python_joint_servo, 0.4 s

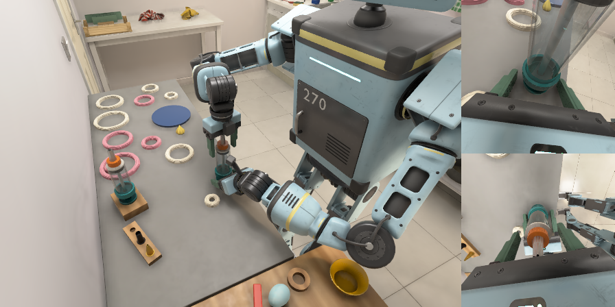R joints 75 39 -69 123 -103 104 161, 354 -152 149, 0 1 -100, -99 -13 0, 75. L joints 50 16 -76 95 -116 36 -25, 353 -146 19, 5 -84 -54, -100 -6 0, 80. Torso joints 511. Base. Camera 667 440 699, -38 -66 -65, -86 50 0
right.servo_j([1.304, 0.688, -1.202, 2.145, -1.801, 1.807, 2.806])
right.gripper.move(0.075)
left.servo_j([0.870, 0.279, -1.328, 1.652, -2.031, 0.632, -0.431])
left.gripper.move(0.080)
torso.move(0.511)
base.move(0.000, 0.000, 0.000)

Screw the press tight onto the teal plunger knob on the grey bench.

right.servo_j([1.535, 0.708, -1.286, 2.147, -1.605, 1.774, 2.853])
left.servo_j([0.870, 0.450, -1.295, 1.855, -2.009, 0.671, -0.392])
torso.move(0.512)
